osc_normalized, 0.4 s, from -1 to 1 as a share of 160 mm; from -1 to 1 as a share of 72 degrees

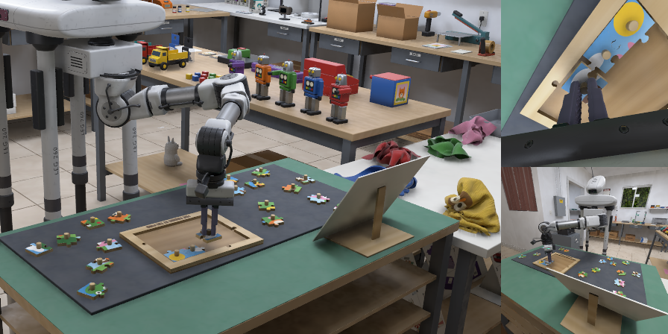R 758 -169 65, 0 0 -100, -76 -65 0, 10. Base. Camera 1732 -1289 750, -57 75 -33, 78 62 5

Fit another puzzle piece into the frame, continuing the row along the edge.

[0.000, -0.004, -0.091, 0.002, -0.001, -0.007, 1.00, 0.000, 0.000, 0.000]
